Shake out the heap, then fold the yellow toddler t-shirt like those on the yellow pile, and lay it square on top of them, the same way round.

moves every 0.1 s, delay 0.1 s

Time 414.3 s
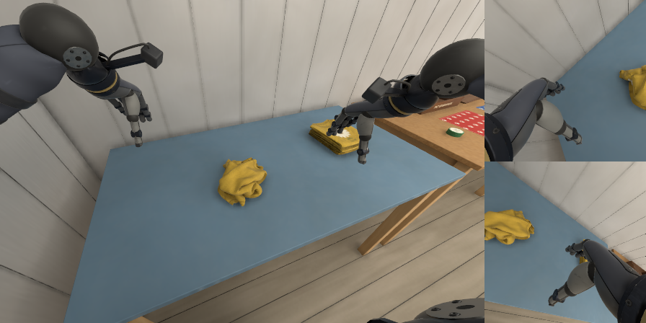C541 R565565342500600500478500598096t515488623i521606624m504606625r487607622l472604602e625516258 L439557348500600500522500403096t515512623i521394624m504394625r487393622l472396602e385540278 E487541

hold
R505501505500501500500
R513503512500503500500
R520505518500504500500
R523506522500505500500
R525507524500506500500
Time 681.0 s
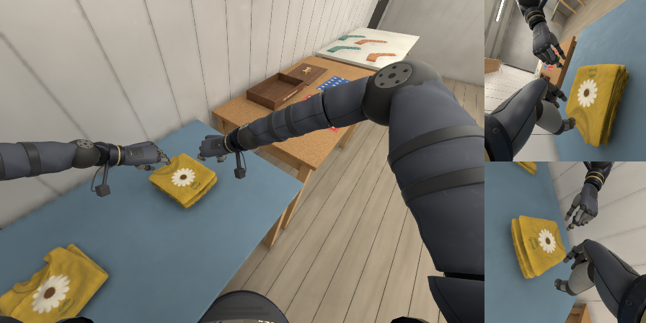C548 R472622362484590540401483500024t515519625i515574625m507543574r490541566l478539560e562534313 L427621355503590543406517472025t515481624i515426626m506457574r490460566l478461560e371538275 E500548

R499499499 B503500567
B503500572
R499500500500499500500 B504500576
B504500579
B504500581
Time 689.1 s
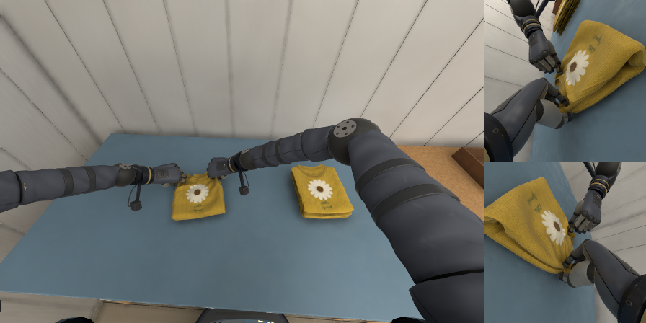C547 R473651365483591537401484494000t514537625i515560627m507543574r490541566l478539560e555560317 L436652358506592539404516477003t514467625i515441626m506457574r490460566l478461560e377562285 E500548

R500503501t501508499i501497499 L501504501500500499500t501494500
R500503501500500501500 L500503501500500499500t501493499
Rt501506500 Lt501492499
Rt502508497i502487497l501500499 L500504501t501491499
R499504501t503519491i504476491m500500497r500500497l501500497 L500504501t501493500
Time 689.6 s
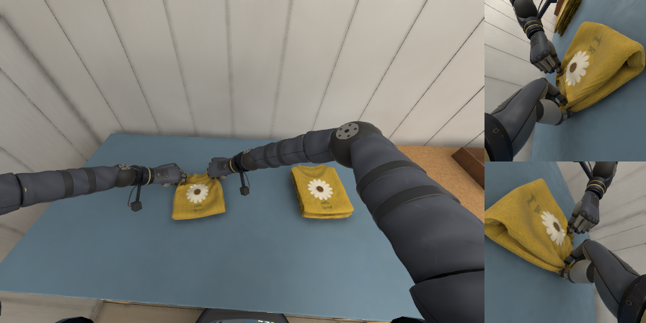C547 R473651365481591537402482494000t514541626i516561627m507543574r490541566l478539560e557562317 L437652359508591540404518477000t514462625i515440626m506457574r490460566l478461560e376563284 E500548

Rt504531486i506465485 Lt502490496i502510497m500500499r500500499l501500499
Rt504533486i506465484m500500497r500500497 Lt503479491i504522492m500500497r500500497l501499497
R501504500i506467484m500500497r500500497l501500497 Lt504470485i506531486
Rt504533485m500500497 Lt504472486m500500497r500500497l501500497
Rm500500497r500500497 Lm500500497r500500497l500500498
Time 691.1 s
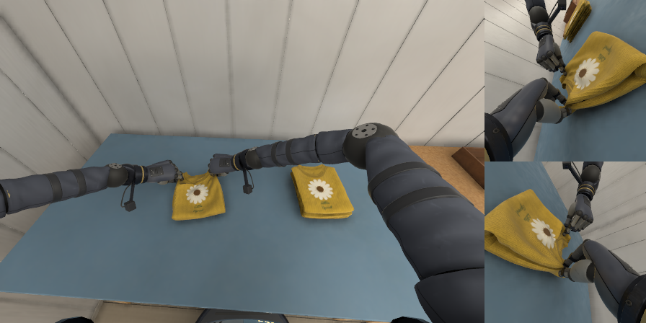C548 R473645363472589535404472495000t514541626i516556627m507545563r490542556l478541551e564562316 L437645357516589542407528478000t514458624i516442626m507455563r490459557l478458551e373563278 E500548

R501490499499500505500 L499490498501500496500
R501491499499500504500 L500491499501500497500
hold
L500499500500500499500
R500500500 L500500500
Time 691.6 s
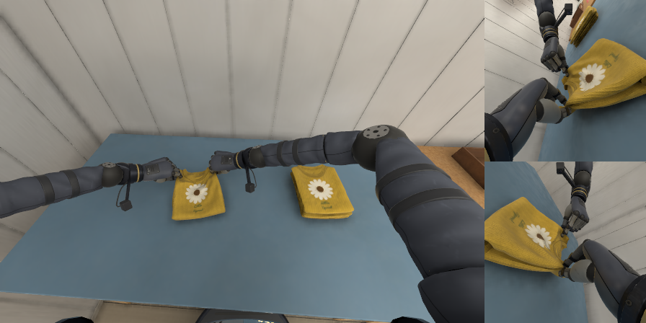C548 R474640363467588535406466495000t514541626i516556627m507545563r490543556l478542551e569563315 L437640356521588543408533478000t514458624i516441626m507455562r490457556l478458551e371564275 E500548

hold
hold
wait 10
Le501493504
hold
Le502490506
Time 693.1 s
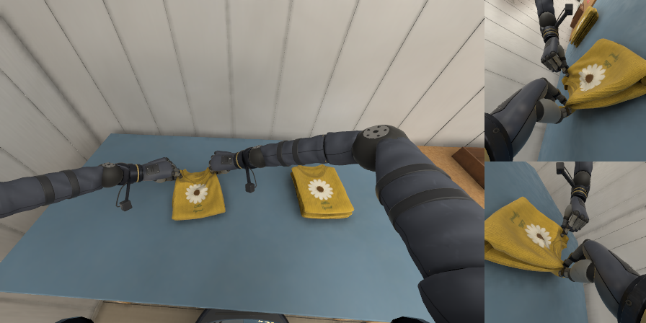C548 R474640363467588535406466495000t514541626i516556627m507545563r490543556l478542551e569563315 L437640356522588543408534478000t514458624i516442626m507455562r490457556l478458551e371563275 E500548

R500495498501500501500 L500496497501499499500
R500489495502500502500 L500488495502499499500
R501484492502501502500 L500484492503499499500
R502481491502501503500 L500481491503499498500
R502480491502501503500 L500481490503499498500
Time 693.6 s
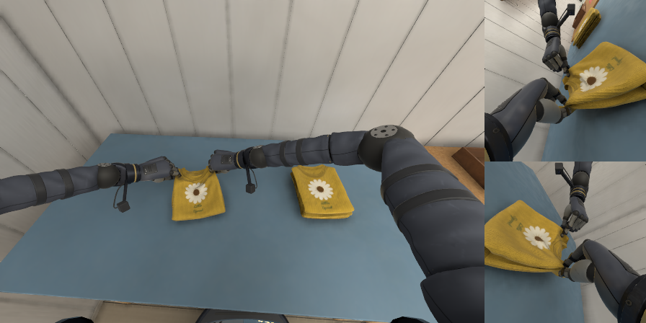C548 R474636361465586537407465495000t514541626i516556627m507545563r490543556l478542551e573562314 L437636355522586546409536478000t514458624i516442626m507455562r490457556l478458551e370559273 E500548

R503481491503501503500 L500481491503499498500
R503480490503501504500 L501480491504499497500
R504480489502501504500 L501479490504499497500
R504478489503501504500 L501479489503499498500
R504478489503501503500 L501478489503499498500
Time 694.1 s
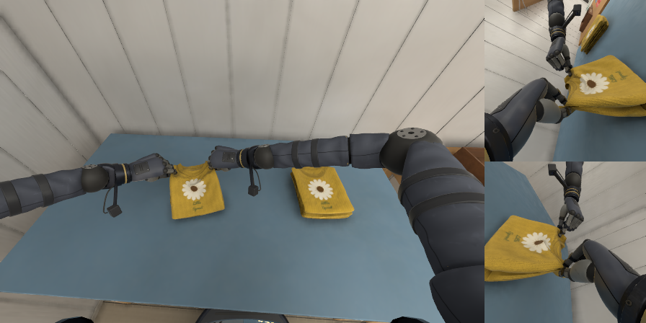C548 R475625356461582542409459495000t514541626i516556627m507545563r490543556l478542551e583562311 L437625350525582552411541478000t514457624i516441626m507455562r490457556l478458551e365557264 E500548

R505477488502501503500 L502477488504499498500
R506475488502501502500 L503475487503500498500
R508474486503502501500 L506473486503500499500
R509472485503502502500 L508472486503499499500
R511473485502501502500 L511473485502499499500
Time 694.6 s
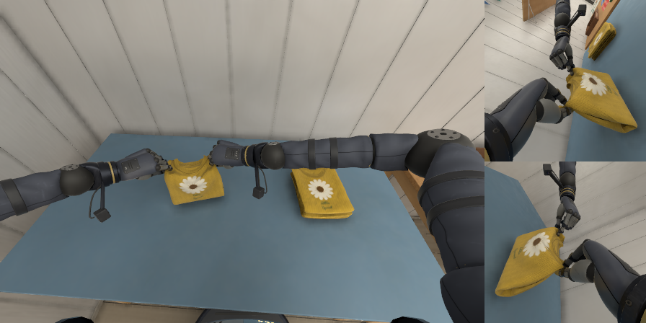C548 R478612349459578547411456495000t514541626i516556627m507545563r490543556l478542551e592560308 L439612343527578557413545480000t514457624i516441626m507455562r490457556l478458551e362553253 E500548

R513474486502501501500 L513474486502500499500
R514478487502502501500 L514477488503500500500
R515482488502502501500 L515482489503499500500
R518486489502502501500 L517485490
R521488490 L521488492501501500500
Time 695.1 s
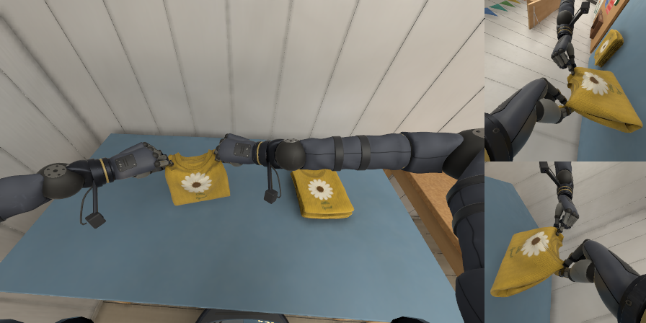C548 R485599342458575552412453496000t514541626i516556627m507545563r490543556l478542551e602556302 L446599336526574561414547481000t514457624i516441626m507455562r490457556l478458551e361551247 E500548

R521492492501501500500 L521490494
R518495495500501500500 L518493495
R515496496500501500500 L515495496
R514495496 L513496496501500500500
R518495495500501500500 L518495495e504495514
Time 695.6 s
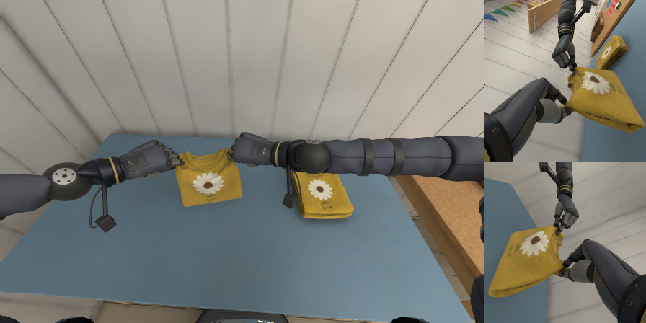C548 R495595338459573554412453497000t514541626i516556627m507545563r490543556l478542551e612553295 L455595333527574562414547482000t514457624i516441626m507455562r490457556l478458551e362543253 E500548

R527494493 L527494494501501500500e508495523
R534494492501502500500 L535494494e510493531
R537494492 L538493495e514495536
R538495493500501500500 L538494494501501500500e516497537
R537496494500502500500 L537496494e518500538
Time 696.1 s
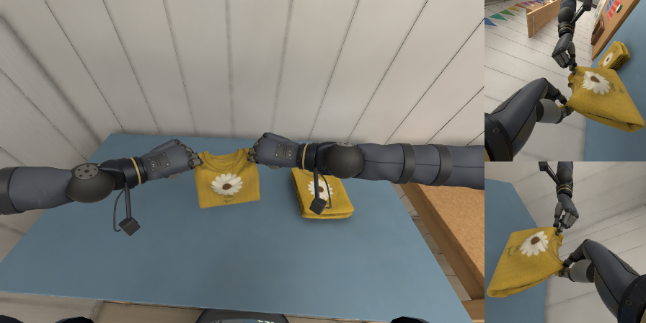C548 R510592334461573556412453499000t514541626i516556627m507545563r490543556l478542551e623548282 L470592330528573563413547483000t514457624i516441626m507455562r490457556l478458551e367540267 E500548

R535497494 L536497496501501500500e521499539
R535499495501501500500 L535498496e524498538
R534500496 L535499497501501500500e527497537
R533500496500501500500 L534499497
R531499497e508491472 L531499498500501500500
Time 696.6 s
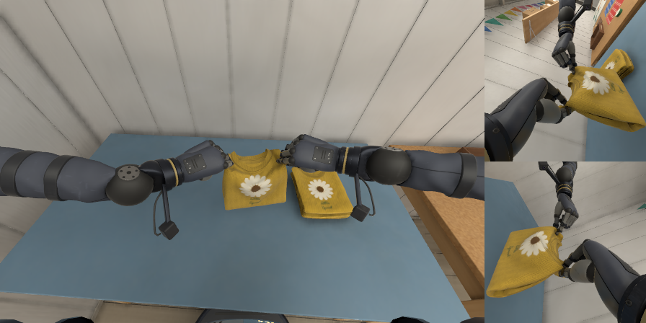C548 R530590331462572558412453500000t514541626i516556627m507545563r490543556l478542551e632541263 L490590328528572563413547485000t514457624i516441626m507455562r490457556l478458551e380538288 E500548

R527499497e509503472 L527500498
R524500497e509514473 L524500498
R526501497499501499500e508520472 L526500498500501499500
R530501497e507524468 L529499497
R531501497500501500500 L531500497
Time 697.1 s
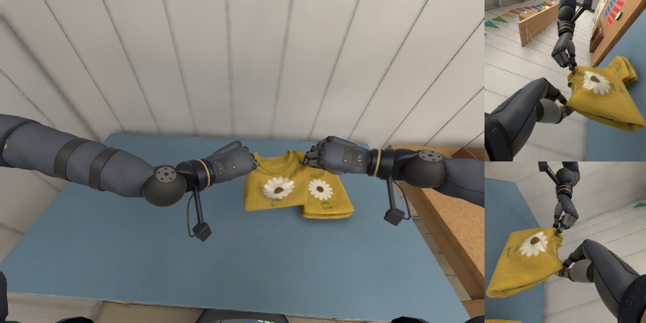C548 R545590329462572558412453501000t514541626i516556627m507545563r490543556l478542551e637545247 L506590327530572562413547486000t514457624i516441626m507455562r490457556l478458551e395537302 E500548

R531501497500501500500 L531500498501501500500
R530500497e500520474 L530499498e533497516
R529500497e500512478 L528500498500501500500
R528500497499501499500e499508482 L527499498
R528499498e499505484 L527500498
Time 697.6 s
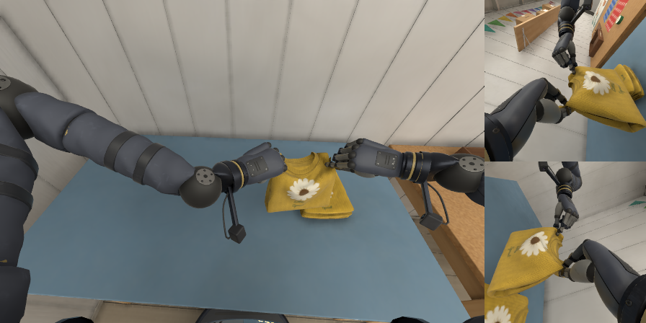C548 R562590327463572559412453503000t514541626i516556627m507545563r490543556l478542551e638557232 L522590325530572562413547488000t514457624i516441626m507455562r490457556l478458551e413536311 E500548

R527500498500501500500e499503485 L527500498
R526500498e499502487 L526500498500501500500
R525500498e499502489 L525499499
R524500498500501500500 L524499499
R523499499 L523500499
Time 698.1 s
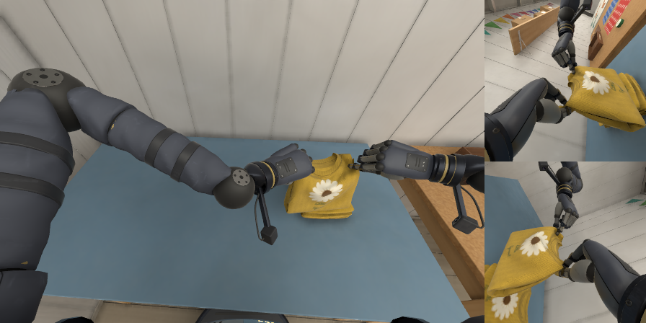C548 R576590326464572559412453504000t514541626i516556627m507545563r490543556l478542551e637559224 L537590324531572562412547489000t514457624i516441626m507455562r490457556l478458551e429536316 E500548

R523499499 L522500499500501500500
R522500499 L521499499
R520500499 L520500499e521499501
R519500499500501500500 L519500498e519499501
R518500500 L518499499e518499500
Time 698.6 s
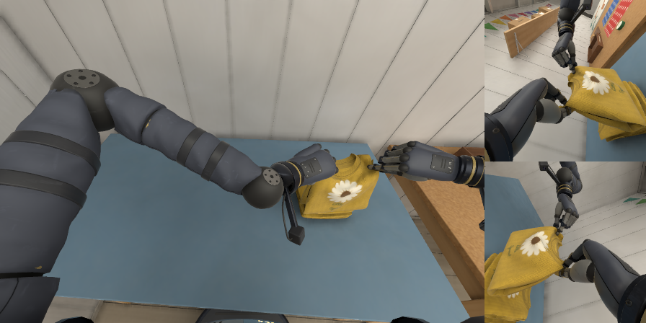C548 R589590325464572559412453505000t514541626i516556627m507545563r490543556l478542551e636561220 L549590324531572561412547489000t514457624i516441626m507455562r490457556l478458551e441537317 E500548

R512500500 L512499499
R505499500 L505499500500501499500
hold
L498500500
R499500500
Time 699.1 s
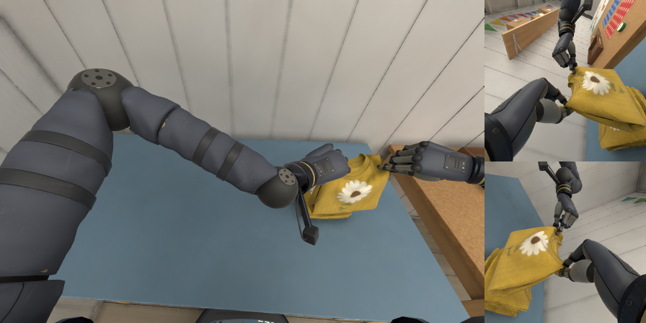C548 R594590325465572560412453505000t514541626i516556627m507545563r490543556l478542551e636561220 L554590324532572561412547490000t514457624i516441626m507455562r490457556l478458551e446537317 E500548

hold
hold
hold
R499501500 L499501500
R499505501499500500500 L499505501
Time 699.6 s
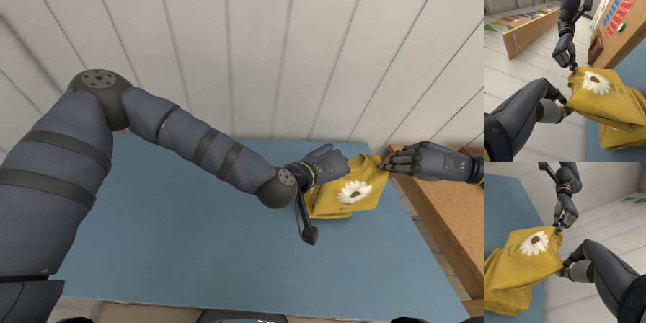C548 R594590325465572560412453505000t514541626i516556627m507545563r490543556l478542551e636561220 L554590324532572561413547490000t514457624i516441626m507455562r490457556l478458551e445537317 E500548

R499511503498500500500 L498511503499501501500
R498515505498500500500 L498514506498502501500
R498516506497499500500 L497515508497502500500
R498516507497499500500 L497516508497502499500
R498516508497500500500 L497516509497503500500
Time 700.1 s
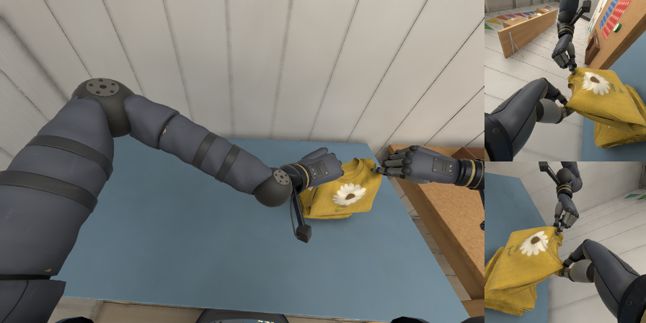C548 R593596327464574557412453506000t514541626i516556627m507545563r490543556l478542551e637559224 L553596326533574558412546491000t514457624i516441626m507455562r490457556l478458551e444542318 E500548

R498515510497500500500 L498516511497503500500e493509501
R499515512497499500500 L499515512497502500500e494509501
R500514515498499500500 L499514515498502500500e497510500
R500513517498499500500 L499513518498501499500e497510500
R500511520498499500500 L500511520498501499500
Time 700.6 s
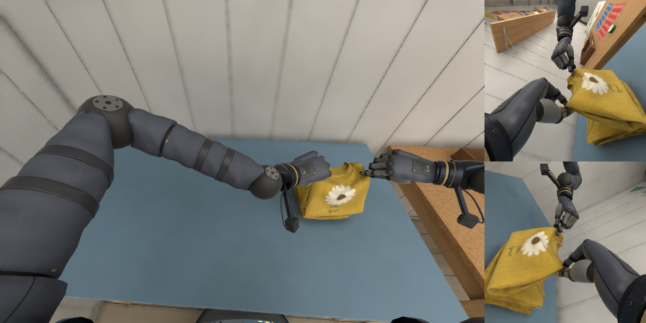C548 R593605333464577553412453508000t514541626i516556627m507545563r490543556l478542551e638555235 L553605332535577553412546492000t514457624i516441626m507455562r490457556l478458551e441548318 E500548

R500510521498499500500 L500510520498501500500
R500512519498499500500 L499512520498501500500
R500512518 L499512518498501500500
R500513516499500500500 L500513516498501500500
R500513514498499500500 L500513515
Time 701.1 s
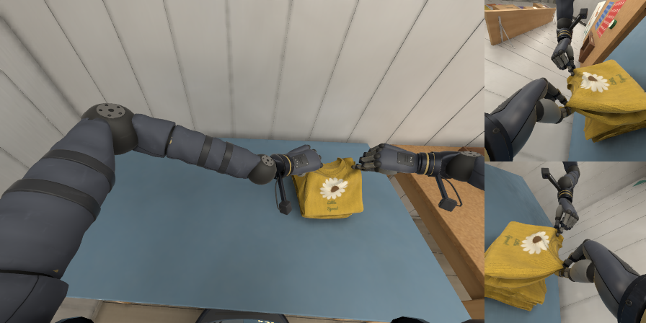C548 R593611343462579549412453508000t514541626i516556627m507545563r490543556l478542551e636550251 L553611342537579549412546492000t514457624i516441626m507455562r490457556l478458551e440553318 E500548

R500512513 L500512513499501499500
R500511512e496510514 L499511511499501499500e500509499
R500511510499500499500 L499511510e501510499
R500510507 L500510508499500500500
R499505504 L500506504
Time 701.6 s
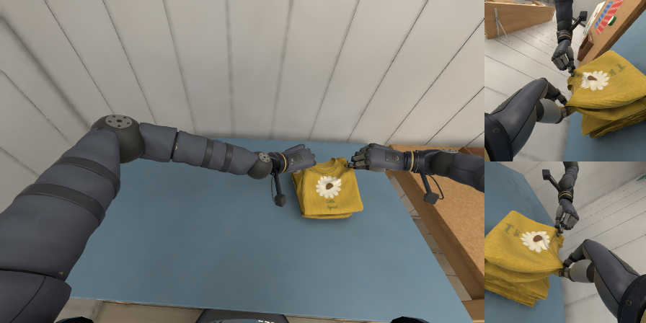C548 R594618350462580546412453508000t514541626i516556627m507545563r490543556l478542551e634552261 L553618349538580547412546492000t514457624i516441626m507455562r490457556l478458551e440559318 E500548

R500502501500500500500
hold
hold
hold
hold
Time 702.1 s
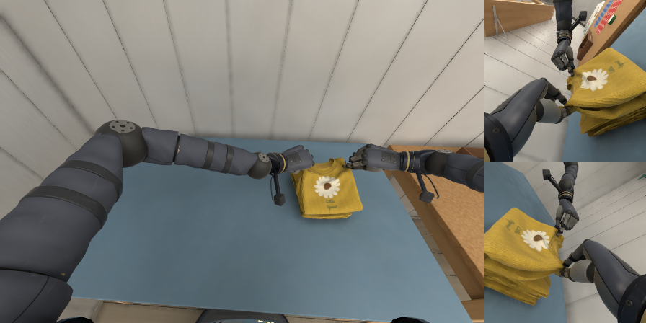C548 R593620351462580546412454508000t514541626i516556627m507545563r490543556l478542551e633553263 L553620350538580546412546492000t514457624i516441626m507455562r490457556l478458551e440561318 E500548

hold
R500502502 L500502502
R500504504499499500500 L500505505
R499506506 L500506506499501500500
R499508508 L500507507
R499508508 L500508508
R499508508499499500500 L500509507
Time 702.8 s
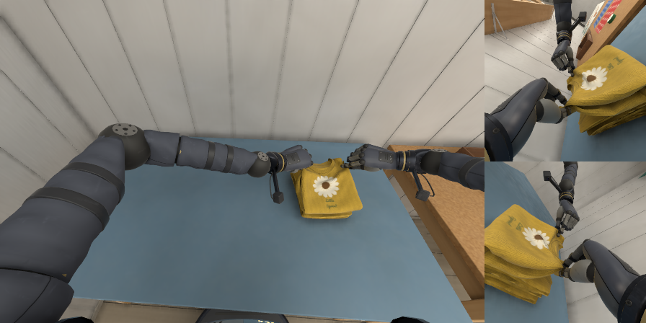C548 R593623354461580545412454507000t514541626i516556627m507545563r490543556l478542551e631554267 L553622353538581545412546492000t514457624i516441626m507455562r490457556l478458551e441563317 E500548

R499509508 L499509508499500501500
R500509508499500499500 L499509509
R500510509 L500510509
R500510510500500499500 L500510508
R500510509 L500510509
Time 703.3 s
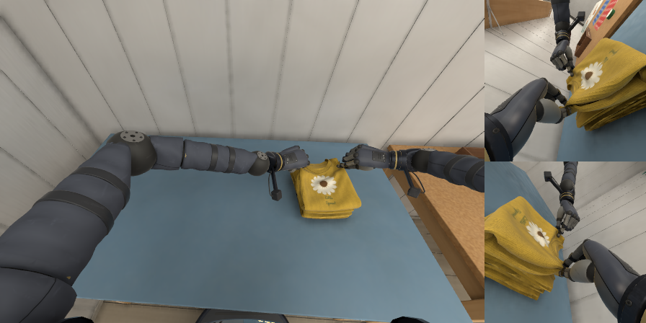C548 R593628358462581543411454507000t514541626i516556627m507545563r490543556l478542551e628557274 L553628358537581545411545492000t514457624i516441626m507455562r490457556l478458551e443567317 E500548

R500510509500500499500 L499510510500500501500
R500510508 L499510508
R500509506500500499500 L499509505
R500509502 L499509502499500500500
R499509500499499500500 L499509501
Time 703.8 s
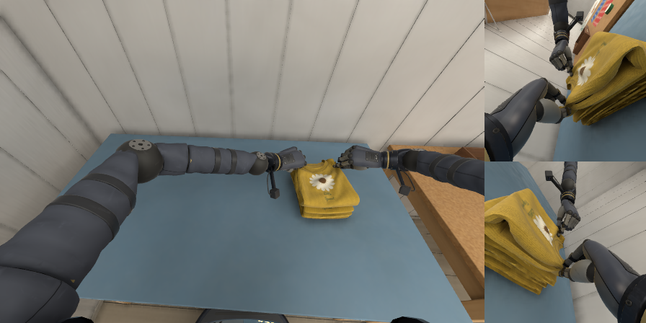C548 R593633363463582543411456507000t514541626i516556627m507545563r490543556l478542551e624561279 L553633362537582544411544492000t514457624i516441626m507455562r490457556l478458551e445572316 E500548

R500509499 L500509498
R500508498 L501508498499501500500
R500506498 L500505498
hold
R500505499
